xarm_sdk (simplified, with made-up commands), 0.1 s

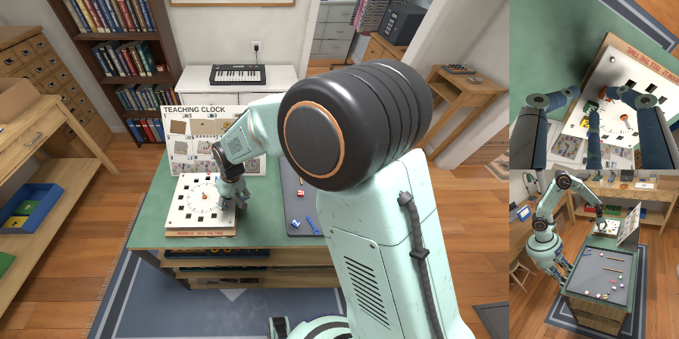R 414 295 95, 4 9 -100, 3 100 9, 45, tips 0 -32 147, 25 14 146, -26 15 146. Base. Head 0 50. Camera 47 211 702, 64 0 -77, 0 -100 0
arm.set_servo_cartesian([414.4, 294.9, 94.8, 174.7, 2.2, 177.9])
arm.set_gripper_position(268)
arm.move_thumb(0.0, -32.4, 147.1)
arm.move_index(25.2, 14.3, 146.3)
arm.move_middle(-25.7, 14.8, 146.2)
base.move(0.0, 0.0, 0.0)
head.move(0.0, 50.0)

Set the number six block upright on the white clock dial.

arm.set_servo_cartesian([428.6, 236.8, 101.6, 175.0, 1.7, 172.9])
arm.set_gripper_position(259)
arm.move_thumb(0.0, -30.2, 146.9)
arm.move_index(25.4, 14.4, 146.3)
arm.move_middle(-25.8, 15.0, 146.1)
head.move(0.1, 50.0)
